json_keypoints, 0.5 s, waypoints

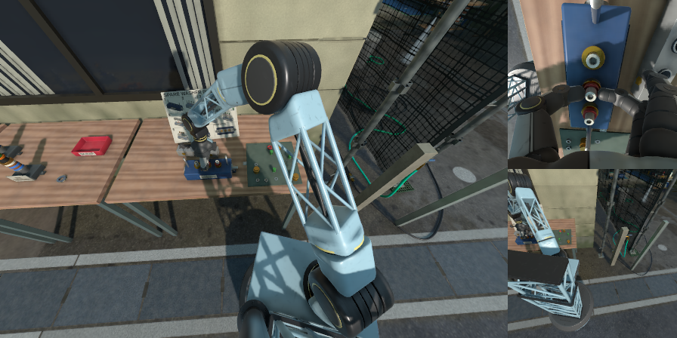R 482 589 903, -5 5 -100, 96 29 -3, 19, tips 0 -24 158, 30 94 177, 0 19 159, -30 107 171. Base. Camera 9 219 1627, 56 13 -82, 23 -97 0
{"arm": {"points": [488.2, 583.2, 1022.6, 463.5, 582.9, 903.5, 501.3, 594.4, 902.2], "thumb": [0.0, -23.9, 158.0], "index": [30.3, 94.3, 176.5], "middle": [0.0, 18.8, 159.0], "ring": [-30.3, 107.4, 170.7]}, "base": [0.0, 0.0, 0.000]}

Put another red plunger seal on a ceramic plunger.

{"arm": {"points": [488.6, 583.4, 1023.4, 463.0, 582.5, 904.3, 502.4, 594.5, 902.9], "thumb": [0.0, -25.0, 158.1], "index": [30.3, 94.2, 176.6], "middle": [0.0, 19.6, 159.2], "ring": [-30.3, 107.4, 171.1]}}
